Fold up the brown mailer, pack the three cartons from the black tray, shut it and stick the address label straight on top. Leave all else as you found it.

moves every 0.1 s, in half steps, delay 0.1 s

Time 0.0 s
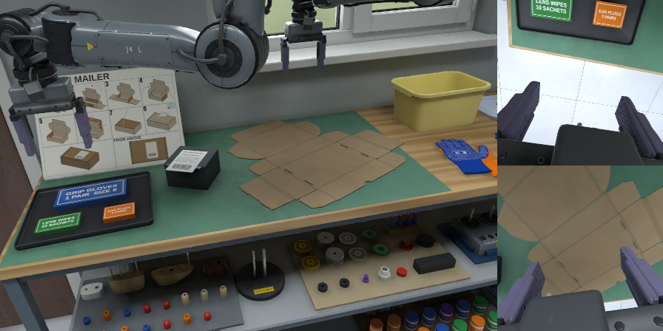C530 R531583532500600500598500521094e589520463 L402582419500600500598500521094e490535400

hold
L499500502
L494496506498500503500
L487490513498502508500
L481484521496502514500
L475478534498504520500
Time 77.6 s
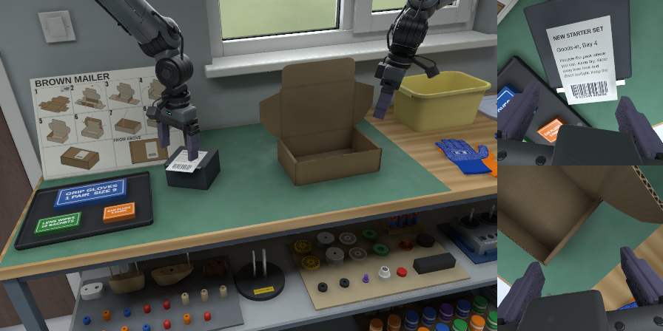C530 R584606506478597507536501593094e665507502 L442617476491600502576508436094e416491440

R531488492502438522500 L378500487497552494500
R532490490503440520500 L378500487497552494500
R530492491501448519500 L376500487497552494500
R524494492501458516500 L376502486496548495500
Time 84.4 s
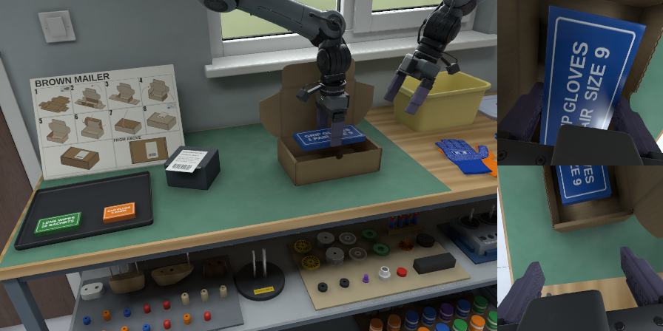C530 R593603504458590490476500597094e681498492 L546624497499600503525503403082e480521489

L498592499
L497562501
L497528501502500501512
L499508502
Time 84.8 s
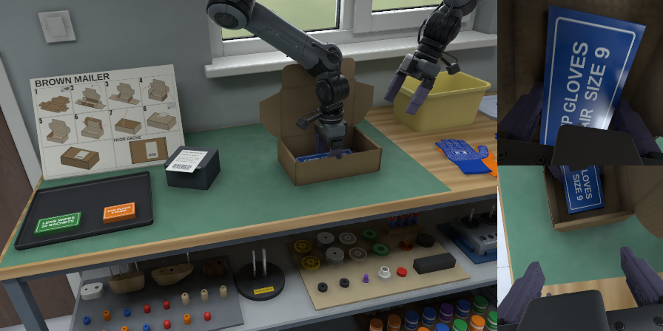C530 R593603503459590490476500597094e681498492 L546642497499600502525503403082e486528484

L502504501500500500500
hold
hold
hold
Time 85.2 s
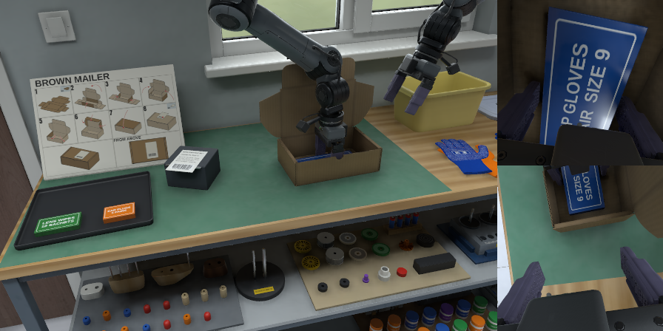C530 R593603504458590490476500597094e681498492 L546643497499600503524503403094e487529483

L498460499e485478515
L498418499e467462523
L485394499e451454524
L466392491e438452519
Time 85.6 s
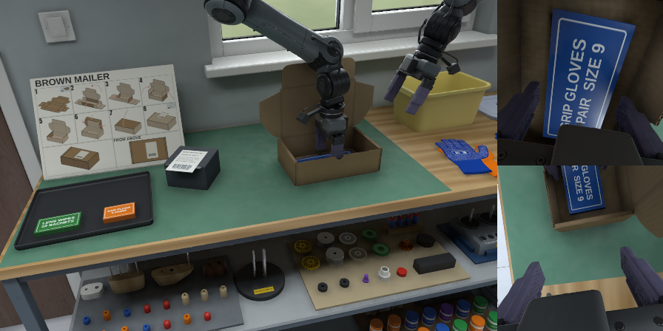C530 R593603504458590490476500597094e681498492 L546634497499600503524503403094e483525486

L428424482e413460502
L392462473499500502478e391468479
L374486465497498501500e383470461
L374496465e385468448
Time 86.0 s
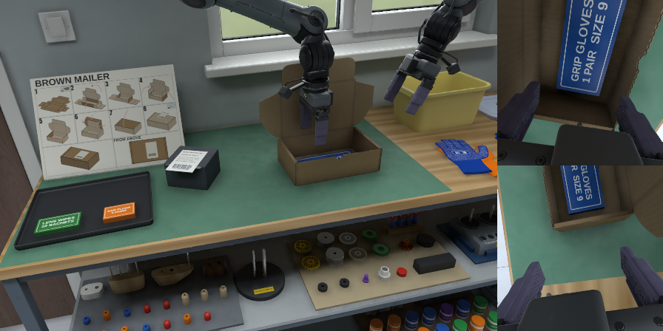C530 R593603504458590490476500597094e681498492 L531617493499600503524503403094e465516486

L374500465e389466437
L374498465e396462427
L375500463e402458419
L376500461e412456413
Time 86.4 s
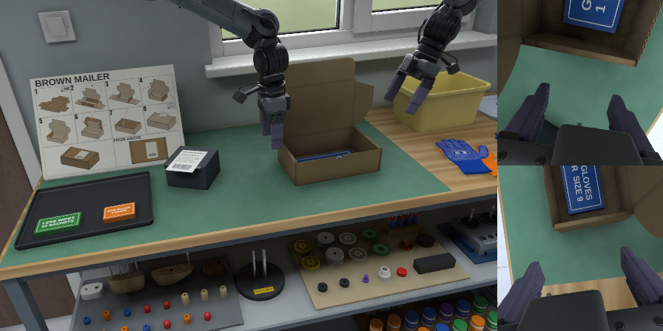C530 R593603504458590490476500597094e681498492 L503616485499600502525502403072e440508472

L377500460498500499500e422454409
L377500458e432452405
L377502458
L379502454
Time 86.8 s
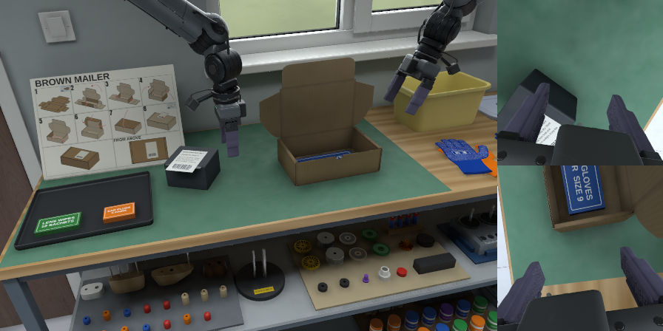C530 R593603504458590490476500597094e681498492 L475616477499600501525501403072e422498452

L379500452
L378500453
L379502454
L379500454498498499500
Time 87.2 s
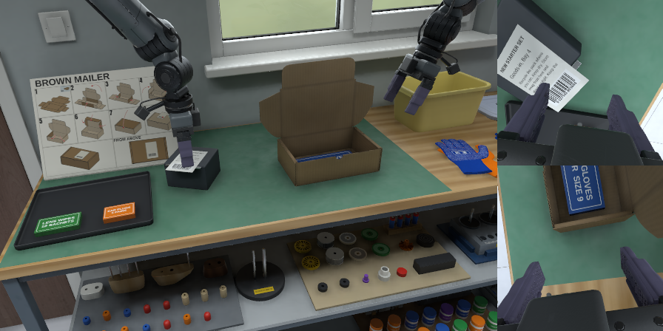C530 R593603504458590490476500597094e681498492 L448617466500600501525501403072e414489431

L379500454
L378500456
L379500454
L379500454499500502500
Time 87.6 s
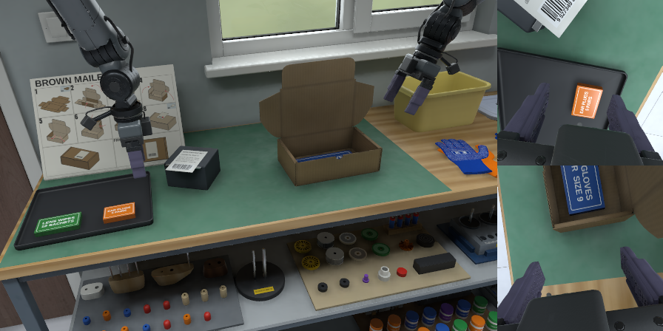C530 R593603504458590490476500597094e681498492 L421617456500600501526500403072e413483418

L379500454
L379502454
L379510454
L389522457
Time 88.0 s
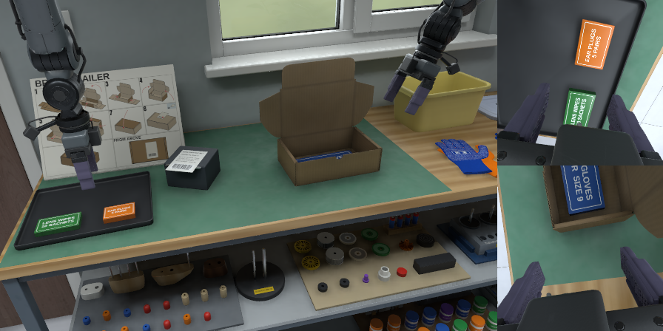C530 R593603504458590490476500597094e681498492 L394617446500600500526500403072e413481414

L423546471
L457562484
L483546493
hold
